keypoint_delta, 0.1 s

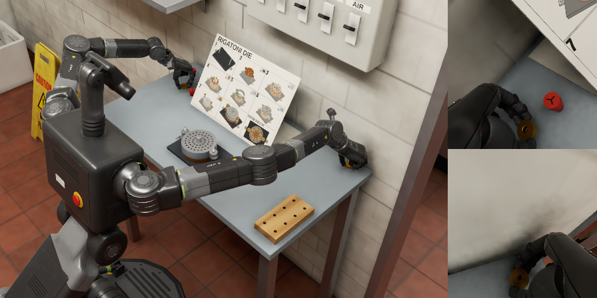R 438 1228 1287, 1 98 20, 100 0 -6, 22, tips 15 27 124, 24 63 125, 6 65 125, -10 40 60, -21 39 55. L -165 1229 1763, 1 100 0, -89 0 -46, 23, tips 15 -25 125, 24 -63 126, 6 -63 125, -10 -40 65, -21 -39 59. Base. Camera 1245, 0 67 74, 100 0 0

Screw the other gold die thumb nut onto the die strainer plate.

R489488500516499500486499501t501516496i499492497m499492497r500500498l500500499 L500502500514500507486500493t502484495i498508497m499507497r500500497l501499497 B500500500
